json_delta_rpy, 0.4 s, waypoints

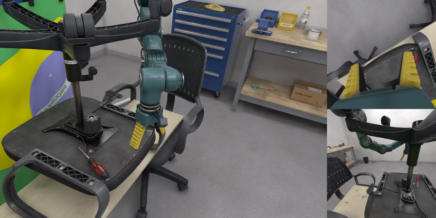R 231 -398 876, 0 -1 -100, -30 -95 1, 92. Base. Camera 529 -955 1425, -34 76 -55, 89 45 7

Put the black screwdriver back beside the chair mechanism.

{"arm": {"position": {"x": 14.2, "y": 9.0, "z": 6.9}, "rotation": {"roll": 0.3, "pitch": -0.1, "yaw": 0.0}}, "base": {"forward": 0.0, "left": -0.1, "turn_left": 0.0}}
